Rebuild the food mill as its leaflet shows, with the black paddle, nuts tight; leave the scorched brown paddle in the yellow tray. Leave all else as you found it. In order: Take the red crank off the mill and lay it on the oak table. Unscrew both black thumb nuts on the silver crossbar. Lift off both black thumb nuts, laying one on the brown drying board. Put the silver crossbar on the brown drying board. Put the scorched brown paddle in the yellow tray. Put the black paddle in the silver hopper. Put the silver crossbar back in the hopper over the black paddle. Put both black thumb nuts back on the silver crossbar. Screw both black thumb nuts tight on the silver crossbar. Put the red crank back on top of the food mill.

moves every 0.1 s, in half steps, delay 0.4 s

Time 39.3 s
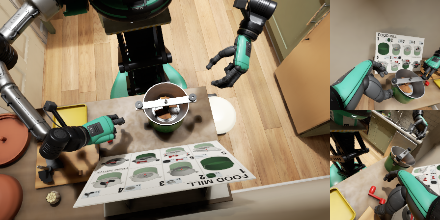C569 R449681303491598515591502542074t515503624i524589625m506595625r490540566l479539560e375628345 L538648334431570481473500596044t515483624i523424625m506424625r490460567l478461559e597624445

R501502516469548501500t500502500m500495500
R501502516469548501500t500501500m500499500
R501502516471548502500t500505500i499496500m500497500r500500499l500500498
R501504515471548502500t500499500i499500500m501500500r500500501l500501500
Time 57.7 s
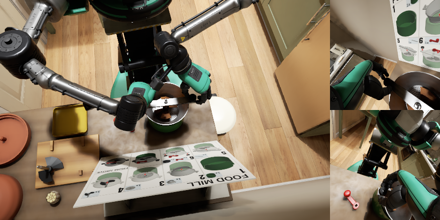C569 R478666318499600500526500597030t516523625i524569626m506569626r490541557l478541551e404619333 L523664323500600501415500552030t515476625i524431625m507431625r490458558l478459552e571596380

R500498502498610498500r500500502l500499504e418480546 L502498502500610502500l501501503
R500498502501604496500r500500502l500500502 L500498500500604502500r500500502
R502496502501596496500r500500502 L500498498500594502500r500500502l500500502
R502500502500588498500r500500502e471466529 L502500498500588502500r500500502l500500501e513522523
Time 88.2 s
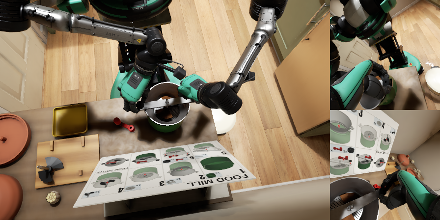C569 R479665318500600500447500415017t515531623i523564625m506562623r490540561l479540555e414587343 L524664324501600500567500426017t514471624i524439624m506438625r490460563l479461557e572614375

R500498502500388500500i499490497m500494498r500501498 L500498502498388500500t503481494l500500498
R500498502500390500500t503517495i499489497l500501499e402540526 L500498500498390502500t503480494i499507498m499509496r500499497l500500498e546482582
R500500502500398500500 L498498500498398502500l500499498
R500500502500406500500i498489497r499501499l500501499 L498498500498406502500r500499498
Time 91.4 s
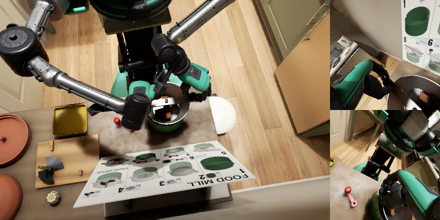C569 R479665318501600500498500600020t514530624i523566625m505563624r490543556l478541551e411616332 L523663324499600499404499526021t515473625i524438625m506437625r490457556l478458551e561586380

R498498502498586500500t500497500i500501500m500502500r500499501l500500501 L500500502502586500500t500503500i500495500r500502506l501502505e559506550
R500498502500602498500t500498500m501502501r500498504l500499503 L500500502500602500500t500500501r500501504l501501504
R500498500500612498500t500498500i501500500e402488536 L500498502500610502500i500499500r500502507l501501506e582530575
R500498500498614498500m501502501r500498506l501498506 L500498500502612502500t500499500r500501505
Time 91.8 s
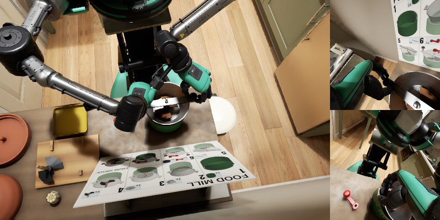C569 R479665318499600500525500597027t515526624i523569625m505567624r490543556l478541551e405615333 L523663323499600500414499552030t515477624i524433625m506432625r490458556l478459551e566587383

R500496502498612498500r500500504l500500504e418472548 L500498500500610502500l500501504
R502496502499604496500r500500504l500500503 L502500500500604502500r500500502l500500502
R502496502499596496500r500500502l500500502 L502500500500596502500l500500501
R502498502498588498500r500500502e472460533 L502500500500588502500
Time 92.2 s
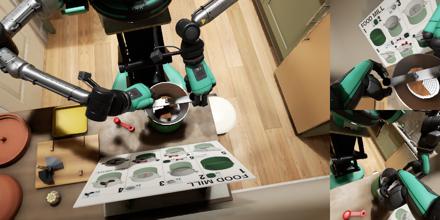C569 R478666318498600500585501552030t515524624i524570625m506569625r490541560l478540554e386613340 L523663323500600501474499597032t515477625i524430625m506430625r490460564l479460557e582592397

R502496500498584498500r500500502 L500500498500582502500
R502498500498580498500r500500502l501500501e504448519 L500500498502580502500e508532491
R502496500500580498500 L500498498502582502500
R502498500500586500500r500499501 L500500500502586502500
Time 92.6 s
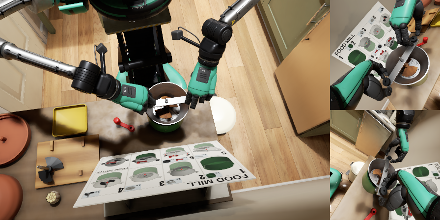C569 R478665318499600500599501484031t515524624i524570625m506570625r490541564l478540558e376606348 L523663324501600501543499590032t515477624i524430625m506430625r490460566l478461559e591602406

R500500500500592500500 L502502502502590502500e487528454
R502498498498600500500 L502500500502598502500
R502498498498606500500e592450481 L500498500502606500500e461516426
R500500498500612500500 L500500500502612500500
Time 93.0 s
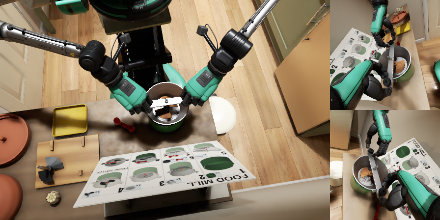C569 R479665318500600501573501432031t515524624i524570625m506570625r490541566l479540559e379596350 L523663324501600501586499551032t515477624i524430625m506430625r490460566l478461559e591608402

R498500498500612500500e614464482 L500500500502614500500e441508416
R500500500500608502500 L500500498502608500500
R502498502500598502500 L498498500500598498500e436502435
R501500504502578502500 L500500500500578498500
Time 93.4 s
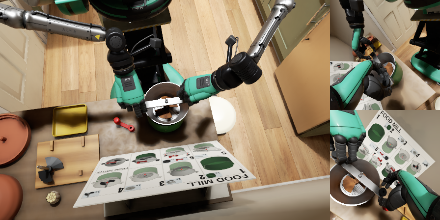C569 R479665318501600500507500400031t515524624i524570625m506570625r490540566l479540559e395587347 L524663324501600500598499479032t515477624i524430625m506430625r490460566l478461559e584613388

R500498502502554500500 L500498500500554498500
R500498502502530500500 L500498500500528498500
Re514496501 L500500500500510498500
hold
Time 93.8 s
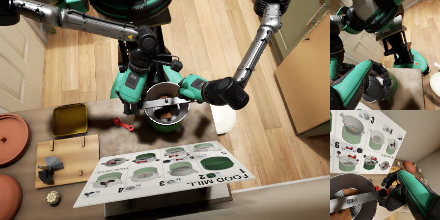C569 R479665318500600500442500419031t515523624i524570625m506570625r490540566l479540559e414585344 L523663324499600500562500421032t515477624i524430625m506430625r490460566l478461559e572614375

L500500500500500498500
hold
R500500500t500502500i500498500m500498500 Lt500497500i500501500m500502500
Rt500507500i500492500m500492500 Lt500492500i500507500m500508500
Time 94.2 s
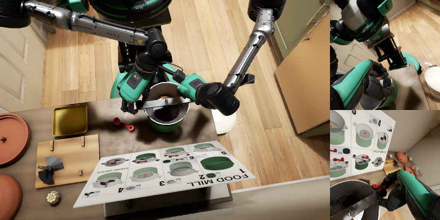C569 R479665318500600500431500427031t515523624i524570625m506570625r490540566l479540559e417585344 L524663324500600500551500414032t515477624i524430625m506430625r490460566l478461559e570614373

Rt500503500i500497500m500498500 Lt500497500i500503501m500502500
R500500502500498500500t501505499m500499499r500500499 Lt500494499i500502500m500502499r500500499l501500499
Rt501511497i499498499m500498498r500500497l500500498 L500498502500498500500t501487497i499504499m500505498r500500497l501500498
Rt502518495i499494498m499493497 Lt502479494i499509497m500510497l501500497
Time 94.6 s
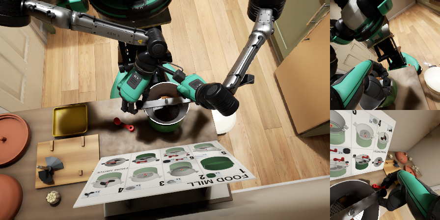C569 R479665318500600500431500427027t515525624i524567625m506568625r490540566l479540559e417585344 L523663323500600500551500414027t515474624i524432625m506432625r490460566l478461559e569614372

R500498500498496500500r500500497l501500497 L500500502500496500500r500500497
R500498500498482500500t501517495i499493498m500494499r500500497 L500500502498482500500i499508498m499509497r500500497l501500498
R498498500500462500500i499492498m500494499r500500497l501500498 L498500502498462500500t501482494m499509497l500500498e524496520
R498498500500436502500r500500497l500500498 L498500502500436500500r500500497l500500498
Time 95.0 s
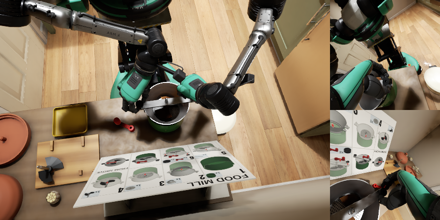C569 R479665318500600501432501427019t515530623i524564625m506564623r490540564l479540558e417585344 L524663324501600500552500414018t516469624i523436625m506435624r490460564l479461557e570614373

R498500500500416502500m500493498r500500497l500500498e426500511 L498500500500416500500i499506498l500500498e553494550
R500498500500400500500t501517495l500500498 L500500500498402500500r500499497l500499498
R500498502500392500500r500501497l500501498e392522518 L500500502498392500500e563490579
R500500502500388500500 L498500502498390502500r500499498l500499498
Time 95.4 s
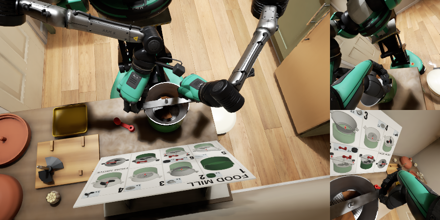C569 R479665318500600500454500411017t516531623i524563624m506563624r490540561l479540555e411585344 L524663324501600500572499431017t515469624i523438625m506436624r490460561l479460555e574613377

R500500502500390500500e401542524 L498500500498392502500e546484580
R500500502500398498500t500516495i498492498m500492497r499501499l500501499 L498500498498398502500
R500500502500406498500 L498500498498406502500r500499499l500499499
R500500500500412500500 L498500498498412502500e509468543
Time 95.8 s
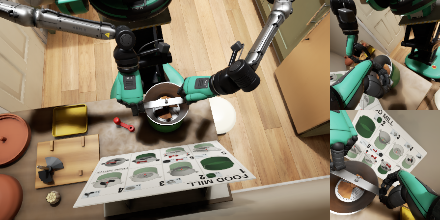C569 R479665318499600500527500404017t516532624i524563625m506563624r490540558l479541553e391589347 L524663324501600501600499499017t515469624i523438624m506436624r490459558l478459553e587612392

R500500500500418500500r500502499l500501499 L500500498500418500500
R500502500500420500500 L500500500500420500500i499505499r499499499
R500502498500418500500 L500500500498420500500e493478505
R500502498500416500500 L500500498498416500500
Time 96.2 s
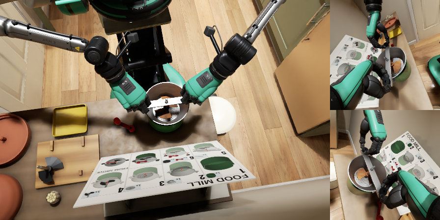C569 R479665318499600500582501443017t515531624i523563625m506563624r490541557l478542552e377598350 L523663324500600501578499563017t515469624i523438624m506436624r490459557l478458551e591607404

R500502500500412500500e525538469 L500500498500412498500
R498502500500404500500 L500500498500402498500
R498502498500396502500e565524457 L500500498500396498500
R500504498500396502500 L502500498498396498500
